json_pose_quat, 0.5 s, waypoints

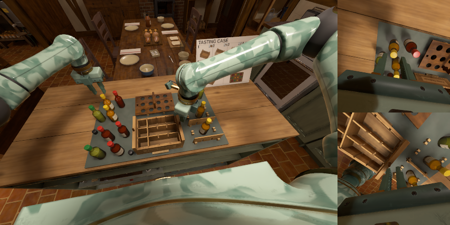R 360 -116 161, -1 1 -100, 79 -61 -1, 13. L 582 272 165, -1 1 -100, 0 -100 -1, 34. Base. Camera 110 -12 574, 57 -9 -82, -16 -99 0
{"right": {"position": [0.360, -0.116, 0.161], "rotation": [0.005, -0.897, -0.442, 0.000], "gripper": 0.013}, "left": {"position": [0.582, 0.272, 0.165], "rotation": [0.004, -1.000, 0.000, 0.004], "gripper": 0.034}, "base": [0.000, 0.000, 0.000]}

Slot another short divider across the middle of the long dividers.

{"right": {"position": [0.389, -0.218, 0.148], "rotation": [0.001, -0.752, -0.659, -0.002]}}
